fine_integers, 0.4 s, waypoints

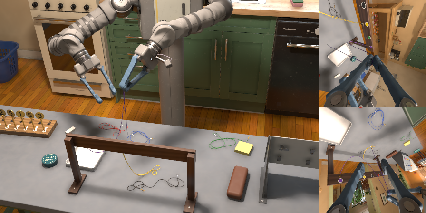R 597 -377 1074, 56 41 -72, -39 90 20, 50. L 695 -305 1166, 50 -71 -50, 29 -41 87, 0. Camera 1907 -356 1965, -79 12 -60, 18 98 -5
59709,-37700,107393,-4012,23845,4306,5027,69505,-30536,116635,20164,6370,3685,0

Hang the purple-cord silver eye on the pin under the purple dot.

59624,-36821,104904,4520,23985,5806,5027,69500,-30535,116639,20163,6370,3686,0
